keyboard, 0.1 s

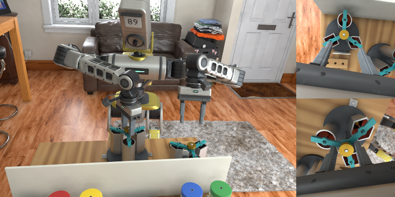R -46 538 780, 1 100 0, -57 0 82, 42. L 186 457 741, -1 94 -34, -100 -1 1, 60. Base. Camera 675, 3 45 89, 100 -6 0

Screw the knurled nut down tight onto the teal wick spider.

R> q11
